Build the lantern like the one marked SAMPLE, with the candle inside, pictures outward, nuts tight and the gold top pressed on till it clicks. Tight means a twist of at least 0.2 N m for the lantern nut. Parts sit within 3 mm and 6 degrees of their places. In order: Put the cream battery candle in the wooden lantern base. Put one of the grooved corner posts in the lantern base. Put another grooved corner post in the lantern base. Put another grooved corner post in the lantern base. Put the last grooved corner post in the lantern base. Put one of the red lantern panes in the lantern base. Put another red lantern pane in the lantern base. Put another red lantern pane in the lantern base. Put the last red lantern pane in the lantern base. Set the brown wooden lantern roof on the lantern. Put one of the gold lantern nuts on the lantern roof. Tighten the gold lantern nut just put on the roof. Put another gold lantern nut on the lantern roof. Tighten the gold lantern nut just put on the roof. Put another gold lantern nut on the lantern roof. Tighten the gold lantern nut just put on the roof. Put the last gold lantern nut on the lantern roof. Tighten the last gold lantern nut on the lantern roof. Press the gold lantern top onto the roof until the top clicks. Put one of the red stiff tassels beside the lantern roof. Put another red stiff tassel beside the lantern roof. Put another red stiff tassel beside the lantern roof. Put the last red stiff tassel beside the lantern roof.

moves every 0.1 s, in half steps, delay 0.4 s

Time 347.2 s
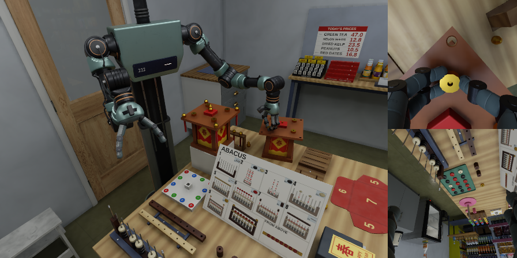C531 R449601394528583451587500550126t500425646i512574647m488574647e406613467 L588652493500600500485500599012t500515643i512486645m488485645e543602558

L501498499501574499500
L501498499500576500500
L501498499500576500500
L501498499500578500500
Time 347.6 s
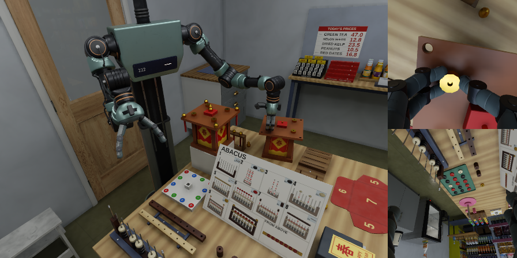C531 R449601394528583451587500550126t500425646i512574647m488574647e406613467 L588652493500600500535500594012t500515643i512486645m488485645e543602558

L500498500499578499500
L499498499499578499500
L499498499500574500500
L499498499501556499500
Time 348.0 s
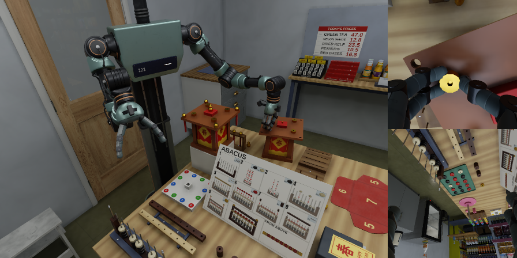C531 R449601394528582451587500550126t500425646i512574647m488574647e406613467 L589652492500600500583500556012t500515643i512486645m488485645e543602557

L497498503500486500500
L497498503
hold
hold
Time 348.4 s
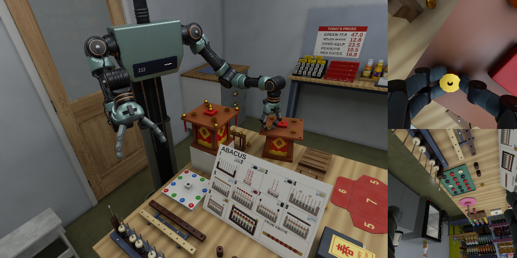C531 R449601394528582451587500550126t500425646i512574647m488574647e406613467 L589652492499600500600501507012t500514643i512485645m488486645e543602556

hold
L499498501500522497500
L500498500500542497500
L499498501500540497500
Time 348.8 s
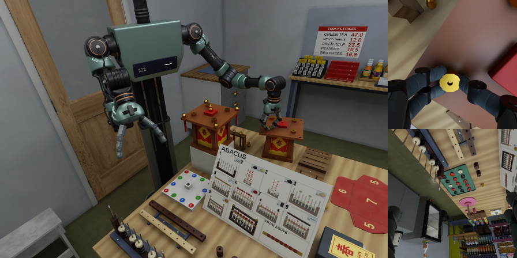C531 R449601394528583451587500550126t500425646i512574647m488574647e406613467 L589652492499600500598501518012t500515643i512485645m488486645e543602557

L499498501499528499500t500467479i500530485
L499500501500522500500
L499498501500520500500
L499498501501516499500
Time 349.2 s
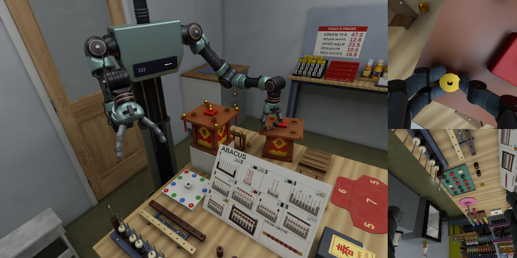C531 R449601394528583451587500550126t500425646i512574647m488574647e406613467 L589652492500600500600500500012t500514643i512485646m488486645e543602557

L500500503500512497500
L500500503499508499500
L500500503499508499500
L499498501500500500500
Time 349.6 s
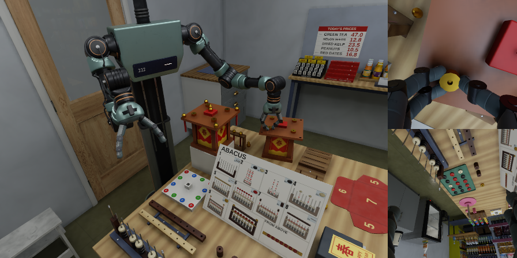C531 R449601394528583451587500550126t500425646i512574647m488574647e406613467 L589652492500600500599500484012t500515643i512484646m488487645e543603556

hold
hold
Li500531483
hold
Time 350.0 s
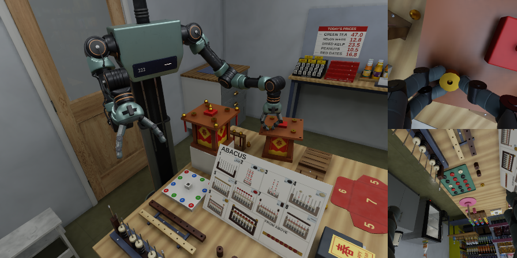C531 R449601394528582451587500550126t500425646i512574647m488574647e406613467 L589652492501600500598499481012t500515643i512484646m488487645e543602557

L500498503499498499500t500475487i500523490m500519491
L499496504500486500500t500492497i500507498m500506498
L500494506500478500500t500501500i500499500m500499500
L501494504500484500500t500502500i500498500m500498500
Lt500503500i500497500m500498500
L499496504t500504500i500496500m500496500
